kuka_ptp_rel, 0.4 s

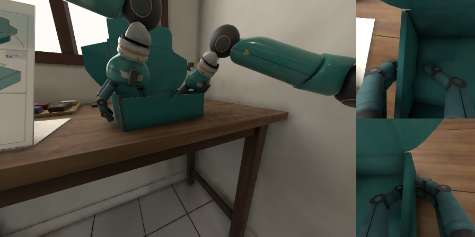R joints 68 61 -24 116 -128 77 -52, 613 -194 29, 61 24 -75, 29 -95 -6, 4, tips 0 -17 143, 12 4 145, -12 4 145. L joints 131 35 -91 99 -99 93 16, 523 17 24, 34 28 -90, 27 -94 -19, 37, tips 0 26 144, 12 -28 147, -12 -28 147. Torso joints 333. Base. Head -18 16. Camera 177 -30 101, 91 -30 -27, -31 -95 0

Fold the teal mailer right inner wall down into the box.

R: PTP_REL {A1 -2.98, A2 -0.78, A3 1.24, A4 2.96, A5 -6.07, A6 -1.96, A7 2.17}
R: GRIP(0.0)
L: PTP_REL {A1 -0.03, A2 -0.03, A3 -0.02, A4 -0.05, A5 -0.01, A6 -0.02, A7 -0.01}
L: GRIP(57.2)
